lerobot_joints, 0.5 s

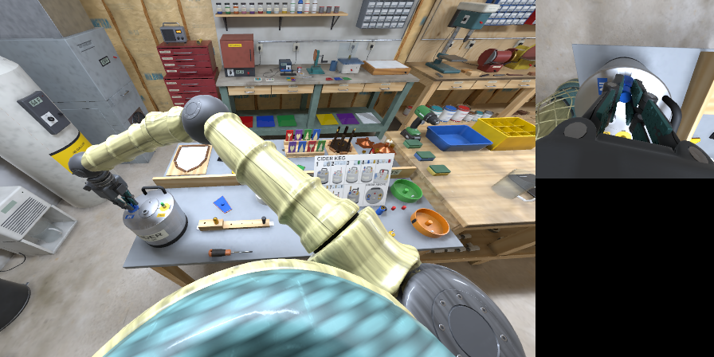R joints 100 -19 59 60 -63 -66 12, 730 386 229, 1 0 -100, 85 -52 0, 15. Torso joints 821. Base. Head -20 48. Camera 125 -27 868, 63 -23 -74, -34 -94 0
{"j1.pos": 100.5, "j2.pos": -18.8, "j3.pos": 58.8, "j4.pos": 60.3, "j5.pos": -62.6, "j6.pos": -66.0, "j7.pos": 12.1, "grip.pos": 13, "t1.pos": 821.3, "forward.pos": 0.0, "left.pos": 0.0, "turn_left.pos": 0.0, "pan.pos": -20.0, "tilt.pos": 48.0}

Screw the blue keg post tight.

{"j1.pos": 104.1, "j2.pos": -21.0, "j3.pos": 52.7, "j4.pos": 60.6, "j5.pos": -54.5, "j6.pos": -62.2, "j7.pos": 69.7, "grip.pos": 8, "t1.pos": 821.0, "forward.pos": 0.0, "left.pos": 0.0, "turn_left.pos": 0.0, "pan.pos": -19.8, "tilt.pos": 48.0}
